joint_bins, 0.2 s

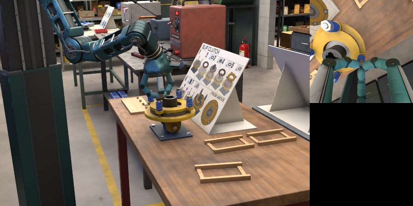R joints -17 21 91 38 -95 118, 475 194 148, 1 0 -100, -4 -100 0, 8, tips 0 -14 137, 10 6 134, -10 6 134. Torso joints 824. Base. Camera 1456 -641 529, -74 61 -29, 65 76 -4

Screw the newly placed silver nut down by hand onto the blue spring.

119 114 150 87 165 208 17 128 128 128 128 128 128 128 128 128 128 128 128 128
